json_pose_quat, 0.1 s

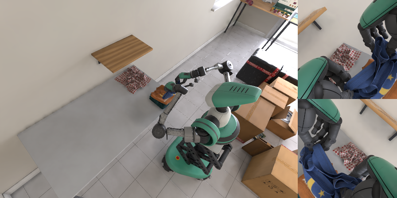R 466 -45 269, 8 13 -99, 91 39 13, 1, tips 17 43 122, 16 60 126, 4 58 125, -13 52 122, -28 54 110. L 469 69 274, 10 -13 -99, -92 36 -14, 2, tips 14 -43 122, 22 -61 126, 3 -59 125, -12 -53 122, -28 -55 109. Base. Camera 138 849 1225, 33 -49 -80, -73 -67 11
{"right": {"position": [0.466, -0.045, 0.269], "rotation": [0.002, -0.547, -0.833, -0.079], "gripper": 0.001, "thumb": [0.017, 0.043, 0.122], "index": [0.016, 0.060, 0.126], "middle": [0.004, 0.058, 0.125], "ring": [-0.013, 0.052, 0.122], "little": [-0.028, 0.054, 0.110]}, "left": {"position": [0.469, 0.069, 0.274], "rotation": [0.004, -0.559, 0.825, -0.081], "gripper": 0.002, "thumb": [0.014, -0.043, 0.122], "index": [0.022, -0.061, 0.126], "middle": [0.003, -0.059, 0.125], "ring": [-0.012, -0.053, 0.122], "little": [-0.028, -0.055, 0.109]}, "base": [0.000, 0.000, 0.000]}

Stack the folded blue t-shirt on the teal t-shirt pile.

{"right": {"position": [0.457, -0.045, 0.258], "rotation": [0.015, -0.551, -0.832, -0.060], "gripper": 0.000, "thumb": [0.019, 0.071, 0.107], "index": [0.020, 0.038, 0.117], "middle": [0.004, 0.049, 0.121]}, "left": {"position": [0.459, 0.070, 0.263], "rotation": [-0.006, -0.560, 0.826, -0.064], "gripper": 0.000, "thumb": [0.020, -0.070, 0.108], "index": [0.020, -0.039, 0.117], "middle": [0.004, -0.050, 0.121]}}
